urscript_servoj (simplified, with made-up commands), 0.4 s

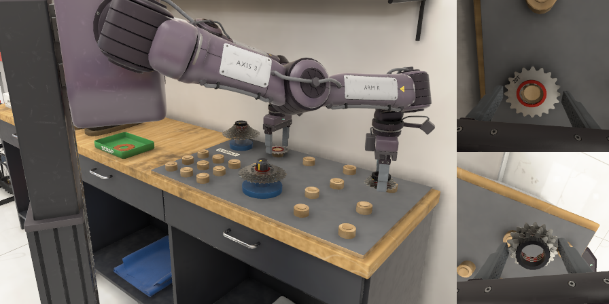R joints 66 0 -22 22 -78 -69 -60, 644 -115 913, 0 0 -100, -55 -84 0, 73. L joints 76 32 -109 34 -64 14 38, 597 404 827, 0 0 -100, -86 -51 0, 87. Torso joints 795. Base. Camera 7 -915 1355, 27 89 -36, 95 -30 -2
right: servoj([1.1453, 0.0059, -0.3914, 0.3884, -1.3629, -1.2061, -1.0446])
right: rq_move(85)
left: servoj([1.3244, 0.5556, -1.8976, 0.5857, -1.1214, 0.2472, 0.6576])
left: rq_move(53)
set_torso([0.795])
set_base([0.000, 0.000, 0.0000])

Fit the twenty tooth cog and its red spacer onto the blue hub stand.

right: servoj([1.1458, 0.0060, -0.3908, 0.3885, -1.3646, -1.2067, -1.0431])
right: rq_move(108)
left: servoj([1.3234, 0.5497, -1.9004, 0.5735, -1.1233, 0.2554, 0.6526])
left: rq_move(142)
set_base([0.000, 0.000, -0.0001])
